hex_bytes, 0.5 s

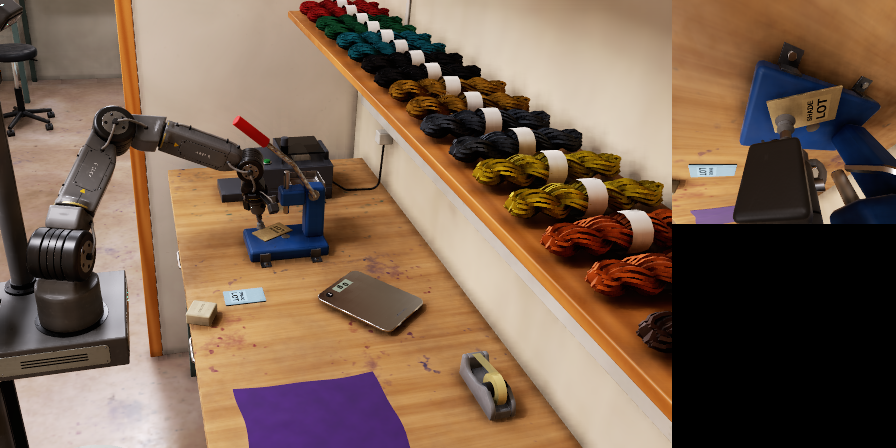R -161 929 1659, 13 99 11, 62 -16 76, 0. Base. Camera 988, 2 48 88, 100 -5 0

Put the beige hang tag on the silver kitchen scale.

80B7E492487980C803FFF800800800
